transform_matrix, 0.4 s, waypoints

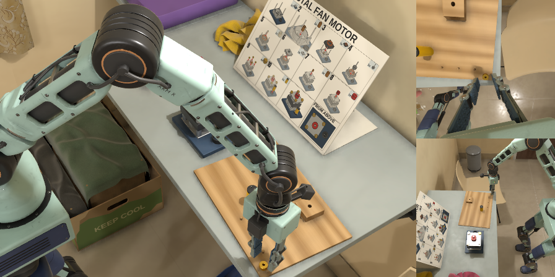R 414 -324 62, 0 0 -100, 15 -99 0, 36. Base. Camera -60 -761 1092, 41 55 -73, 80 -59 0
matrix: 0.989 0.151 0.000 0.414 0.151 -0.989 0.003 -0.324 0.000 -0.003 -1.000 0.062; gripper: 0.036
base: 0.000 0.000 0.000

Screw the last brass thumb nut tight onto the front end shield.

matrix: 0.989 0.151 -0.005 0.414 0.151 -0.989 -0.005 -0.325 -0.006 0.004 -1.000 0.037
